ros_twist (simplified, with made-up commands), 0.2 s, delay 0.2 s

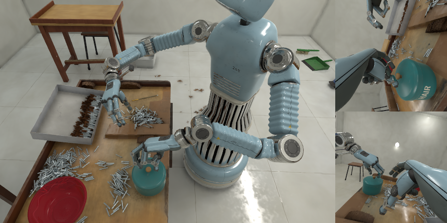R 587 -168 172, -10 55 -83, 71 62 32, 108, tips 16 23 126, 26 155 127, 7 155 127, -10 63 72, -21 61 63. L 649 52 120, 42 26 -87, -55 83 -1, 41, tips 16 -61 129, 26 -123 127, 7 -116 127, -9 -63 65, -21 -60 58. Camera 855 367 782, -48 -50 -72, -72 69 0

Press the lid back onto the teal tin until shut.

right_twist: {linear: {x: 0.001, y: 0.004, z: -0.001}, angular: {x: 0.00, y: 0.00, z: 0.00}}
right_gripper: {position: 0.108}
right_thumb: {thumb_x: 0.000, thumb_y: 0.000, thumb_z: 0.000}
right_index: {index_x: 0.000, index_y: 0.000, index_z: 0.000}
right_middle: {middle_x: 0.000, middle_y: 0.000, middle_z: 0.000}
right_ring: {ring_x: 0.000, ring_y: 0.000, ring_z: 0.000}
right_little: {little_x: 0.000, little_y: 0.000, little_z: 0.000}
left_twist: {linear: {x: -0.107, y: 0.039, z: 0.197}, angular: {x: -0.06, y: -0.07, z: 0.00}}
left_gripper: {position: 0.108}
left_thumb: {thumb_x: 0.000, thumb_y: 0.075, thumb_z: -0.007}
left_index: {index_x: -0.003, index_y: -0.041, index_z: 0.002}
left_middle: {middle_x: 0.000, middle_y: -0.057, middle_z: -0.006}
left_ring: {ring_x: 0.001, ring_y: 0.002, ring_z: 0.012}
left_little: {little_x: 0.001, little_y: -0.002, little_z: 0.008}
